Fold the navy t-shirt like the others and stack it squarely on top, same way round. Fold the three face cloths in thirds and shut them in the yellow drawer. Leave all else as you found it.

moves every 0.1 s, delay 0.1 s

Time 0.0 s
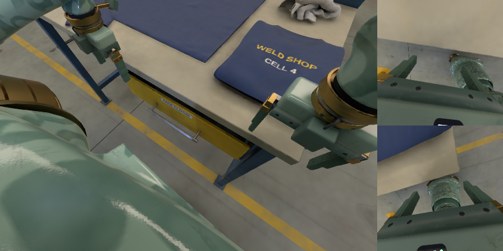C562 R546569277499600500577500436110e606519236 L445581341501600500577499436110e384545306 E540562

hold
E501490
E503465
E506431
E508401
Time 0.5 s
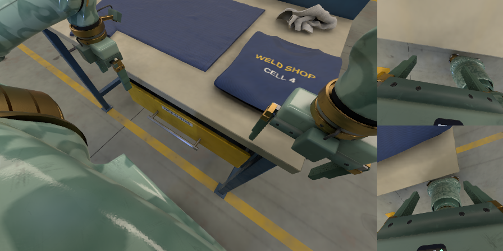C558 R547570275499600500576500436110e606521234 L446582340501600500576499436110e384547305 E540558

E510386
E509390
E507414
hold
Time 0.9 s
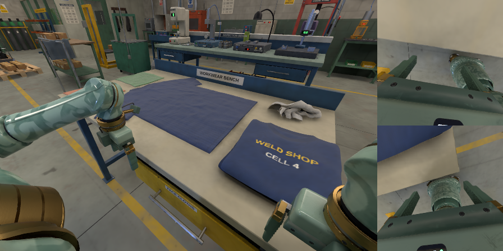C529 R548581267499600500573500432110e606531223 L451593337501600500573499432110e388557305 E543529

hold
hold
hold
hold
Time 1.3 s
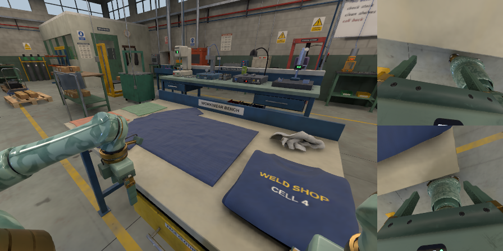C524 R549583266499600500573500432110e606533222 L451594337501600500573499432110e388559305 E543524

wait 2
R500499499 L500499500
R500496499e499494498 L500496499
R499492499e497486496 L499492499e498490499
R499488499e496480495 L499488499e497485499
R499484499e495476493 L499485499e497481499
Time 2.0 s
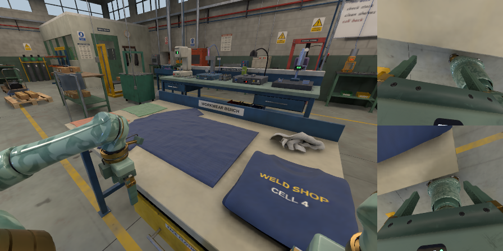C524 R549583267500600500573500432110e606530221 L452594337501600500573499432110e389558306 E543524

R500481499e493473492 L500481499e497477499
R499477499501500499500e492470491 L499477499501500499500e497472499
R499474499e492468491 L499474499e497471500
R499473499e493469492 L500473500e500474501
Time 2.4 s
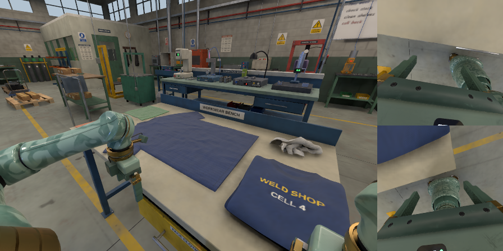C524 R553583271500600501573500432110e606526221 L455595341502600501573499432110e391555309 E543524

R500475500e493472492 L500475500e500476502
R500479500e494476493 L499479500e499477500
R499480499e494477494 L499480499e499476500
R499481500e494478494 L500481499e499478500
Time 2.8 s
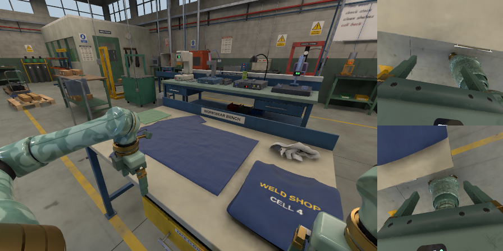C524 R556581274500600501573500432110e606524221 L458593344502600501573499432110e394554313 E543524

R500480500e494477494 L500480499e500478501
R500482499e495479494 L500481500e499478500
R500482499e495480495 L500483499e500480500
R500483500e495480495 L500483500e500480500
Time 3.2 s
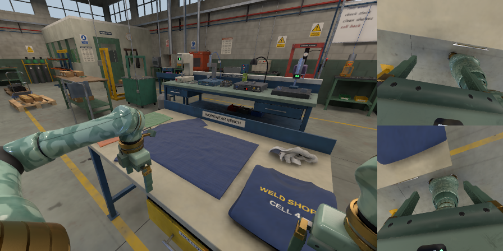C524 R559581277500600501573500432110e606522222 L461593347502600501573499432110e396552316 E543524

R500483500e495480496 L500482500e500479500
R500482500e495480495 L500481500e500478500
R499480499e495479495 L500480500e499477500
R499482499e495481496 L499482499e500479499
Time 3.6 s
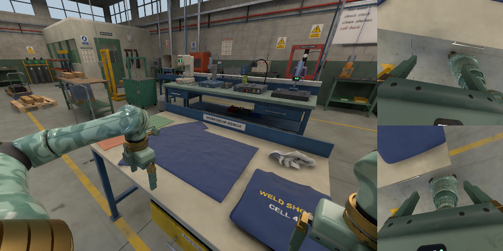C524 R561582280500600501573500432110e607522223 L464593350502600501573499432110e399551319 E543524

R500483500e495480496 L499483499e499479499
R500481500e495479496 L500481500e500477500
R500483499e496481496 L500483499e500478500
R500483500e496481496 L500483500e500479500
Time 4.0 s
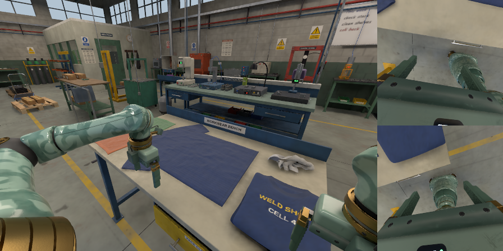C524 R563582282501600501573500432110e607521224 L466594352502600501573499432110e401549321 E543524

R500484500500500501500e496482497 L500484500e500480500
R500483500e496482497 L500483499e500480500
R500482500e496481497 L500482499500500501500e500479500
R500484499e496483498 L499484500e500480500
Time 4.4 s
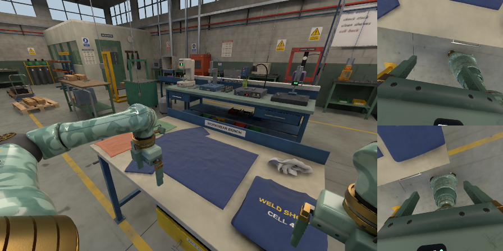C524 R566582284500600501573501432110e607520224 L468594354502600501573499432110e403547323 E543524

R500485499e496484498 L500484500e500481499
R500485500e496484498 L500485500e499481499
R500483500e496482498 L500484500e499480499
R500484499e496482498 L500484499e499479499
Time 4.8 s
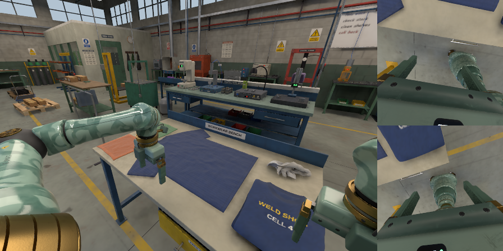C524 R567582286500600501573501432110e607520225 L470594356501600501573500432110e404546325 E543524

R500483499e496481498 L500482499e500477499
R500481500e495480499 L500481500e500475499
R500480500e495478499 L500480500e500473499
R500481500e495478499 L499480500e500471499
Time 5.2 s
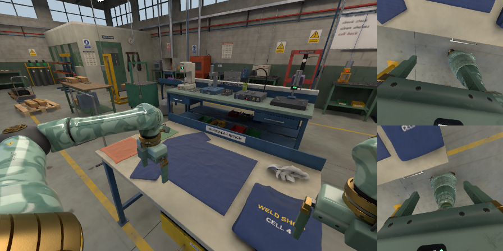C524 R569583288500600501573501432110e607519226 L472595358501600501573500432110e406544326 E543524

R500482500499500500500e496479499 L500482500e500470499
R500486499e497482499 L500486500e500474499
R500491500e497486499 L500490499e502481499
R500495500 L500494500e502488500
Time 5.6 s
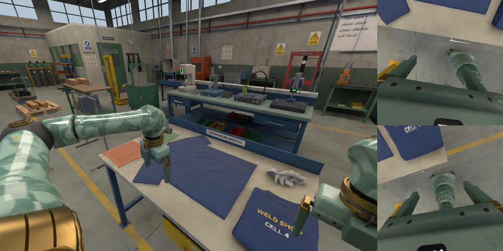C524 R571585290500600500573500432110e607521227 L473597360501600501573500432110e408543328 E543524

hold
hold
hold
hold
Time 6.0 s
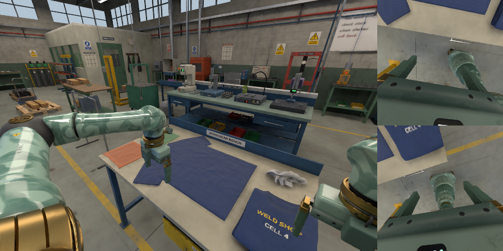C524 R571585290500600500573500432110e607521227 L474597360501600501573500432110e408541328 E543524

B500503500
B501509501
B502517502
R498499502500500500500 L498500502499500500500 B503524503
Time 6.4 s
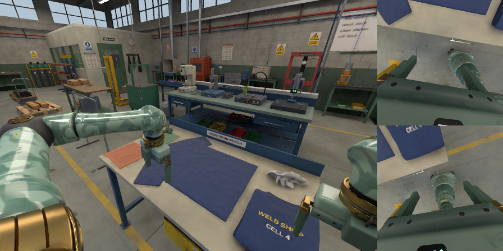C524 R571585290500600500573500432110e606521228 L473597360501600501573500432110e407541328 E543524

B503531504
B504537504
L499500499 B504542504
B505546505
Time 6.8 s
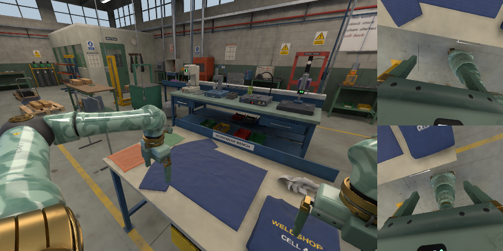C524 R571585290499600500573501432110e607521228 L473597360501600500573500432110e408540328 E543524

B505548506
B505551506
B505551506
B505551506
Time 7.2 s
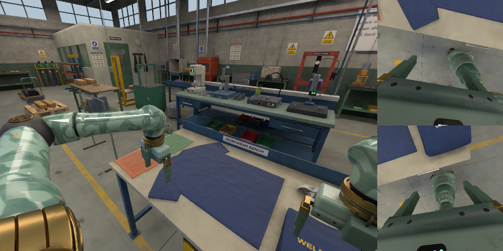C524 R571585290500600500573500432110e607521227 L473597360501600500573499432110e408541328 E543524

B505549505
B505546505
B505542505
B504538504
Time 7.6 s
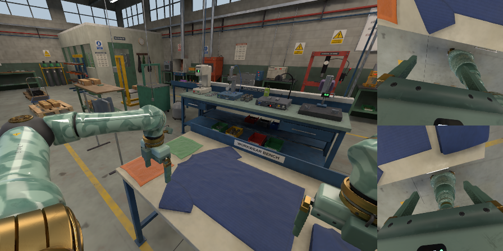C525 R571585290500600500573500432110e607521227 L474597360501600500573499432110e408541328 E543524

B503532504
B502526503
B502519502
B501511501
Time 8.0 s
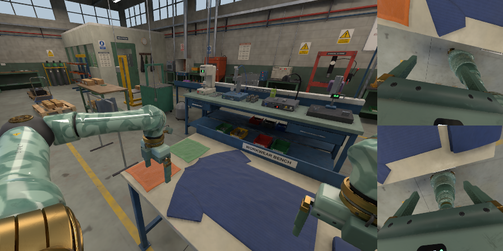C525 R571585290500600500573500432110e608521226 L474597360501600500573499432110e409541327 E543524

hold
hold
hold
hold
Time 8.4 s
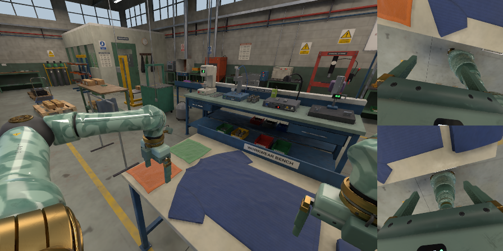C524 R571585290500600500573500432110e607521228 L473597360501600500573499432110e408541328 E543524

L499500501
hold
hold
hold
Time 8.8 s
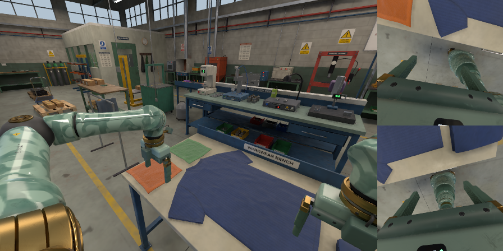C524 R571585290500600500573500432110e607521227 L473597360501600500573499432110e408541328 E543524

E489511
E464537
E435567
E417585
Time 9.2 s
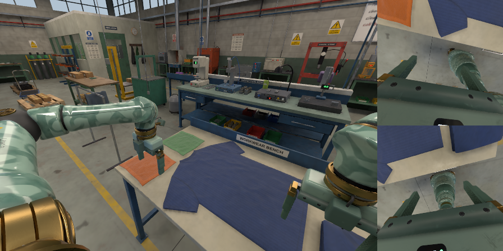C532 R562582299500600500581500441110e606518241 L457594357501600500581499441110e396537316 E536531

E419582
E442558
hold
hold
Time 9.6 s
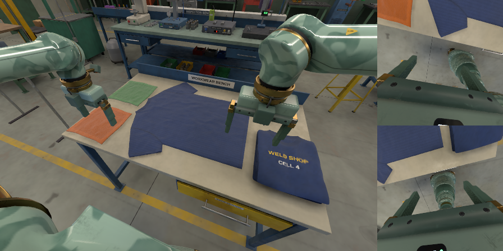C548 R540576316500600500594500466110e598511273 L422587342501600500594499466110e375531286 E520548

hold
hold
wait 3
R500502500 L500502500
R500507500e500506501 L500507500e500504500
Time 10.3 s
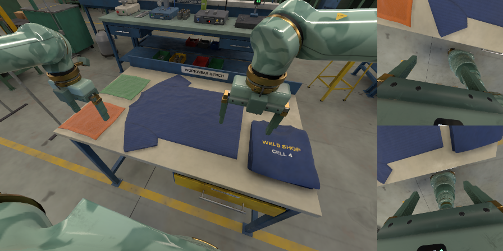C549 R538576317500600500595500468110e597511275 L421587341501600500595499468110e374531285 E519549

R500513500e501511501 L500512500e500510501
R500518500e501516502 L500517500e500516501
R501521500e502520503 L500522500e500521501
R501526500e503524504 L501526500e500525502
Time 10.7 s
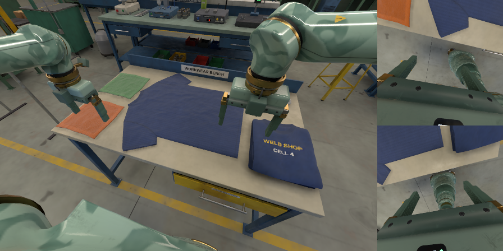C549 R538576316500600500595500468110e597511274 L420588340501600500595499468110e374530284 E519549

R500525500e502523505 L501525499499500500500e500528502
R500522500e502520504 L501522499e499533502
R500518500e502518503 L501518500e499546502
R500520499499500500500e502520504 L501520500e501554502
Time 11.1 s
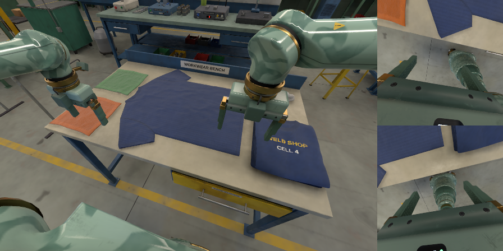C549 R537578314500600500595500468110e597511274 L420589338501600499595499468110e373534282 E519549

R500520499e503521504 L501521500e502546502
R500517500e503518504 L500518500e501531501
R500514500e502515503 L500514499e500523501
R500518499e503518504 L500518499e500525501
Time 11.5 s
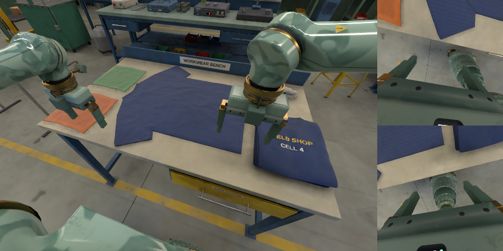C549 R536578311500600499595500468110e597512273 L419590335501600499595499468110e373546280 E519549

R500522499e504522505 L500522500e501529501
R500518500e503518504 L500518500e501525501
R500517500e503517504 L500516499e500523500
R500518499e503519505 L500518499e500524501
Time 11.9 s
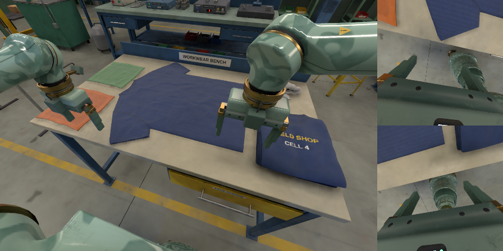C549 R535578308500600499595500468110e597512272 L418589332501600499595499468110e372549277 E519549

R500521499e504521505 L500521500e501526501
R500521500e504521505 L500521500e501525501
R500519500e504520505 L500519499e500523500
R500518498e504520506 L500518499e500524500
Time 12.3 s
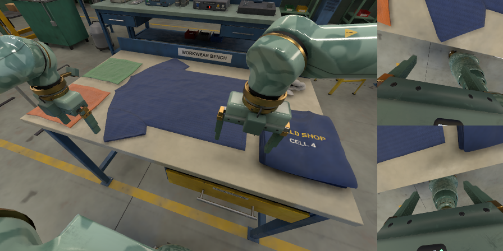C549 R534577304499600499595500468110e598512271 L416589328501600500595499468110e371551274 E519549

R500516499e504518505 L500516499501500500500e500522500
R500512499501500500500e503515504 L500512499e500519500
R500507498 L499507499
R500501499 L500501499
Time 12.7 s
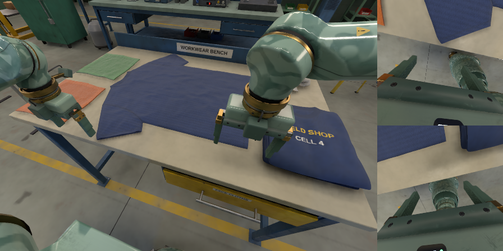C549 R533575300499600500595500468110e598509269 L415587324501600500595499468110e370550270 E519549

hold
hold
hold
hold
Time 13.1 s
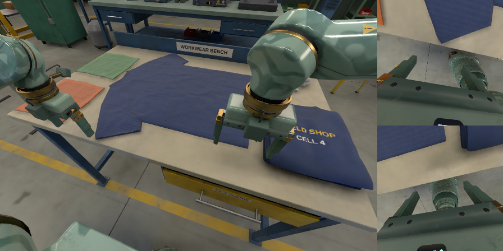C549 R533575300499600500595501468110e598509269 L415586324501600500595499468110e370550270 E519549

R503504504500507500495 L500502502500507500495
R506508509500514500489 L501505505500514500489
R508511512500517500500 L502507507500517500500
R508511511500518500495 L503506507500518500495
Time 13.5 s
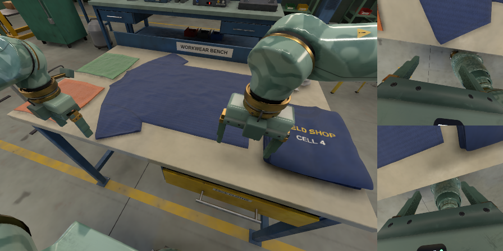C549 R534577302499600500591500458099e598511269 L415588325501600500591499458099e370549271 E519549

R508510510500517500500 L502505506500517500500
R508509511500517500494 L502506505500517500494
R507510511500517500500 L502506506500517500500
R507511511500516500495 L502506506500516500495
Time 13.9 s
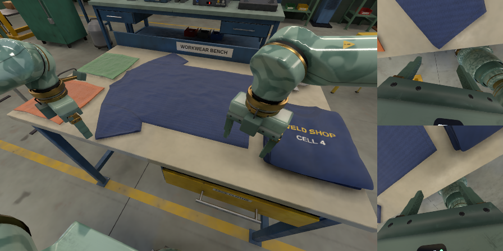C549 R538581307499600500576500436088e599514270 L416590328501600500577499436088e370548273 E519549

R507510512501517500500 L502506506500517500500
R507510511501517499495 L502506506500517500495
R508510511500517499500 L502505506500517500500
R508510511500517500494 L501505506500517500494
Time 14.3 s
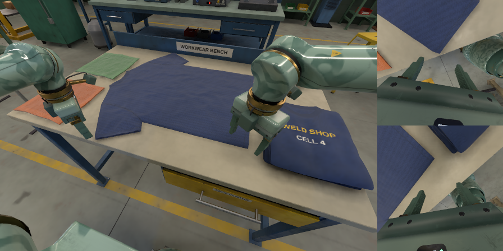C549 R541587313500600500555500416078e599518271 L417593331500600499555499417078e371543276 E519549

R508510511500517500500 L502506506500517499500
R507510511500517500495 L502506506501517499495
R507510511501516500500 L502505506501517500500e502487506
R507510510501516500494 L502505506500517500494e504483507
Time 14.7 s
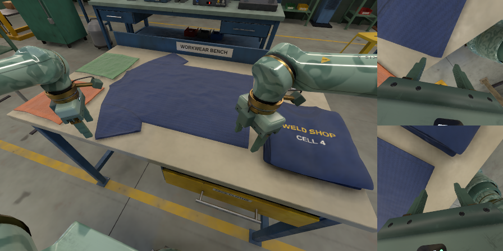C549 R544591318500600499531499405067e599522272 L418596334501600500532500405067e372537279 E519549

R508510511500517500500 L502506506500517500500e503483509
R507509511500517500495 L502506506500517500495e504487509
R507510511500517500500 L501506506500517500500
R507510511501517500494 L501505506500517500494
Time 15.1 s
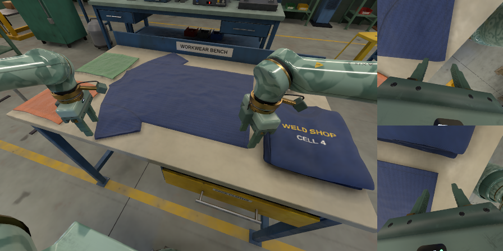C549 R548595322500600499506499400056e599526273 L419598337500600500506500400056e374530282 E519549

R507510511501517500500 L502505506500517500500
R508509511500517500495 L502506506500517500495
R508509512500516500500 L502505507500516500500
R507509510500515499500 L502505506500515500500
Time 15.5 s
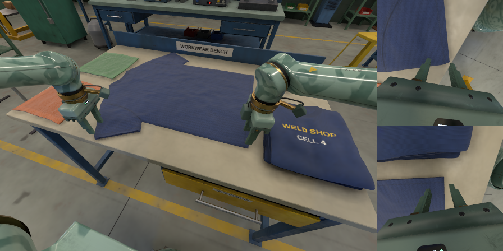C549 R551599327500600500483500401045e598529274 L420601339500600500483499401045e376526285 E519549

R504506506501510499500 L501503503500510500500
hold
hold
hold
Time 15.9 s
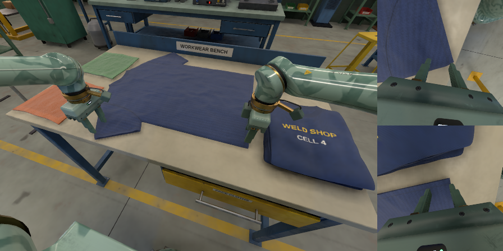C549 R553602330500600500469500405045e597531274 L420602341500600500469499405045e377525287 E519549

hold
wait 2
L499499499
hold
hold
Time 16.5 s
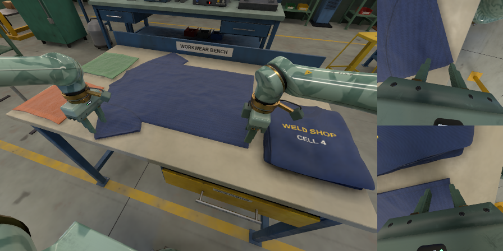C549 R553602329500600500469500405045e597531274 L420602341500600500469500405045e377525287 E519549

hold
R500509501 L501509500
R499517503 L502518500
R499514503 L502513500
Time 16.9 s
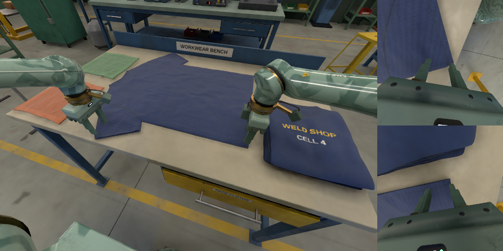C549 R552606330500600500469500405045e597533275 L421606341500600499469499405045e378525289 E519549

L501503500
L500499499
hold
hold
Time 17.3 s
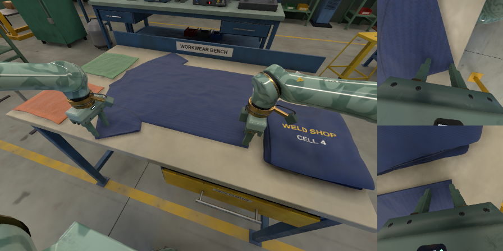C549 R552607331500600500469500405045e596534276 L421607341500600500469500405045e379525289 E519549

hold
R500500499 L500500499
R500501499 L500501499
R500503499 L500502500
R500503499 L500502500
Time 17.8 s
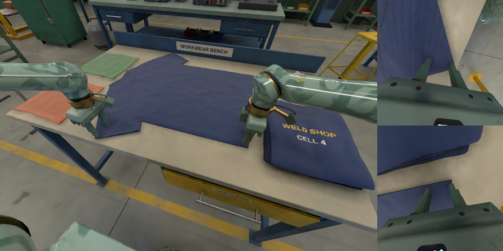C549 R552608330500600500469500405045e596535275 L421608341500600500469499405045e379525289 E519549

R500502500 L500502499
R500502500 L500502499
R500503499 L500503499
R500503499 L499503500
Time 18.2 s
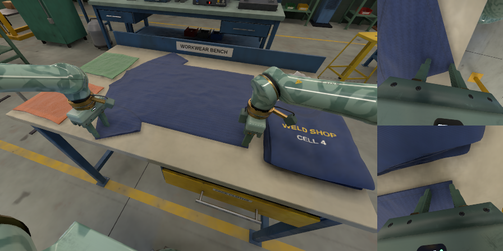C549 R552609330500600500469500405045e596535275 L421609341500600500469500405045e379525290 E519549

R500502499
R500503500
R500503500
R500503500 L500503499
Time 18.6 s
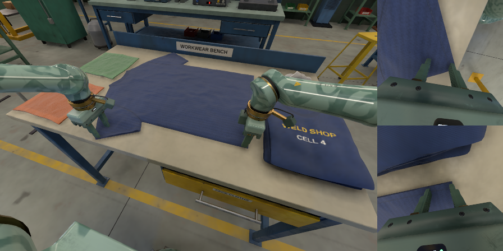C549 R552610330500600500469500405045e596536276 L421609341500600500469500405045e379525290 E519549

R500503500
L499502499
hold
R500503500499500501500
hold
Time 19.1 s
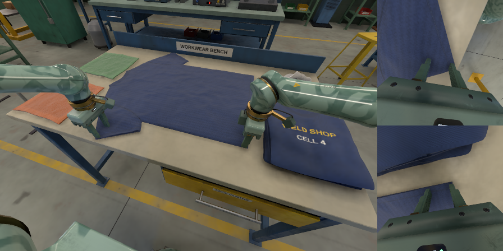C549 R552611331500600500469501405045e596536276 L421609341500600500469500405045e379525290 E519549

hold
R500503500500500500494 L500502500500500500494
R500502500
hold
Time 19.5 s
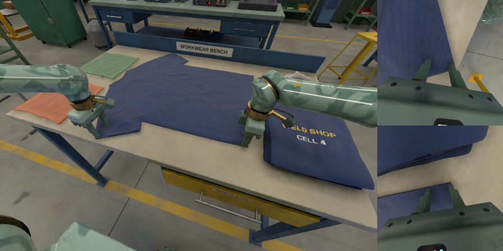C549 R552611331500600501469501405039e596536276 L421609341500600501469501405039e379525290 E519549

L499502499499500500500
R500503499499500500494 L499503499499500500494
hold
R500503499499500500494 L499502499500500500494
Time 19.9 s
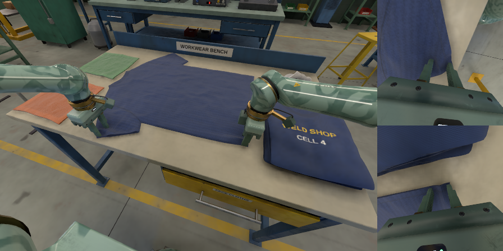C549 R553611331500600500469500405033e596536276 L421609341500600500469500405033e379525290 E519549

hold
hold
R500502500
hold
R500503499 L500503499
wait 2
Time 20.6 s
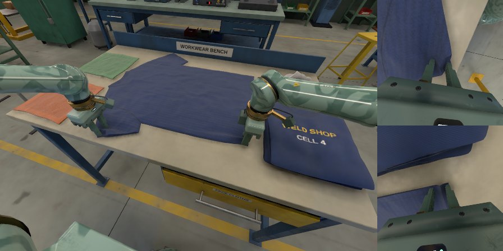C549 R552611331500600500469500405027e596536276 L421609341500600501469501405028e379525290 E519549

L499502499
hold
hold
L500503499
R500502499
hold
R500503500 L499502499
hold
hold
hold
L500503499
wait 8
L499502499
hold
hold
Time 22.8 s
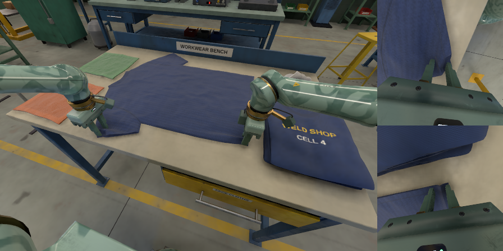C549 R552611331500600500469500405027e596536276 L421609341500600501469501405028e379525289 E519549

R500502499 L500503500
hold
R500503500
hold
L499502499
hold
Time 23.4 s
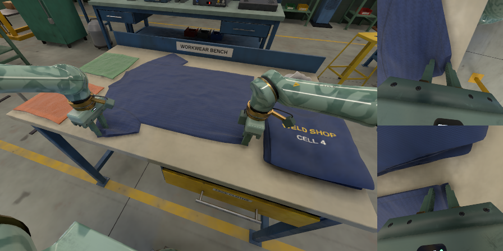C549 R553611331500600500469500405027e596536276 L421609342500600500469501405027e379525290 E519549

hold
L500503499
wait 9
L500502499
hold
hold
R500503499500500501494 L499503500499500500494
hold
